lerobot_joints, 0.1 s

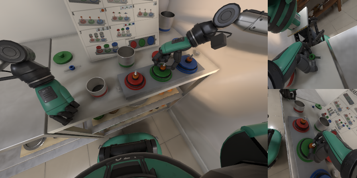R joints 133 76 -119 120 118 -55 -27, 440 -188 52, -14 6 -99, 45 89 -1, 10, tips 18 29 107, 18 64 108, 6 44 63, -10 43 56, -22 42 51. L joints 67 71 -58 127 115 -99 -97, 307 211 -4, 0 -1 -100, 90 44 0, 17, tips 17 -25 107, 17 -69 108, 6 -43 74, -10 -41 66, -21 -39 60. Torso joints 151. Base. Camera 182 -12 351, 48 -10 -87, -14 -99 4
{"right_j1.pos": 132.5, "right_j2.pos": 76.1, "right_j3.pos": -119.4, "right_j4.pos": 120.2, "right_j5.pos": 118.3, "right_j6.pos": -54.6, "right_j7.pos": -26.6, "right_grip.pos": 11, "right_thumb_x.pos": 18.2, "right_thumb_y.pos": 29.0, "right_thumb_z.pos": 106.7, "right_index_x.pos": 17.6, "right_index_y.pos": 63.8, "right_index_z.pos": 108.2, "right_middle_x.pos": 6.3, "right_middle_y.pos": 44.5, "right_middle_z.pos": 63.2, "right_ring_x.pos": -10.2, "right_ring_y.pos": 42.6, "right_ring_z.pos": 56.3, "right_little_x.pos": -21.7, "right_little_y.pos": 41.7, "right_little_z.pos": 51.2, "left_j1.pos": 66.8, "left_j2.pos": 70.7, "left_j3.pos": -58.3, "left_j4.pos": 127.2, "left_j5.pos": 115.0, "left_j6.pos": -99.3, "left_j7.pos": -96.8, "left_grip.pos": 17, "left_thumb_x.pos": 17.1, "left_thumb_y.pos": -24.6, "left_thumb_z.pos": 106.6, "left_index_x.pos": 17.2, "left_index_y.pos": -69.3, "left_index_z.pos": 107.7, "left_middle_x.pos": 6.1, "left_middle_y.pos": -43.5, "left_middle_z.pos": 74.2, "left_ring_x.pos": -9.8, "left_ring_y.pos": -40.6, "left_ring_z.pos": 65.9, "left_little_x.pos": -21.0, "left_little_y.pos": -38.8, "left_little_z.pos": 59.7, "t1.pos": 150.7, "forward.pos": 0.0, "left.pos": 0.0, "turn_left.pos": 0.0}

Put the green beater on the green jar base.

{"right_j1.pos": 132.5, "right_j2.pos": 76.0, "right_j3.pos": -119.4, "right_j4.pos": 120.1, "right_j5.pos": 118.3, "right_j6.pos": -54.5, "right_j7.pos": -26.7, "right_grip.pos": 13, "right_thumb_x.pos": 18.1, "right_thumb_y.pos": 27.6, "right_thumb_z.pos": 106.6, "right_index_x.pos": 17.6, "right_index_y.pos": 65.3, "right_index_z.pos": 108.2, "right_middle_x.pos": 6.3, "right_middle_y.pos": 44.5, "right_middle_z.pos": 63.6, "right_ring_x.pos": -10.4, "right_ring_y.pos": 42.9, "right_ring_z.pos": 56.1, "right_little_x.pos": -21.0, "right_little_y.pos": 40.9, "right_little_z.pos": 52.0, "left_j1.pos": 66.8, "left_j2.pos": 70.7, "left_j3.pos": -58.2, "left_j4.pos": 127.2, "left_j5.pos": 115.0, "left_j6.pos": -99.1, "left_j7.pos": -96.7, "left_grip.pos": 13, "left_thumb_x.pos": 17.3, "left_thumb_y.pos": -26.2, "left_thumb_z.pos": 106.6, "left_index_x.pos": 17.2, "left_index_y.pos": -64.4, "left_index_z.pos": 107.7, "left_middle_x.pos": 6.1, "left_middle_y.pos": -43.5, "left_middle_z.pos": 74.3, "left_ring_x.pos": -10.0, "left_ring_y.pos": -40.4, "left_ring_z.pos": 65.0, "left_little_x.pos": -20.7, "left_little_y.pos": -38.8, "left_little_z.pos": 59.7, "t1.pos": 150.6, "forward.pos": 0.0, "left.pos": 0.0, "turn_left.pos": 0.0}
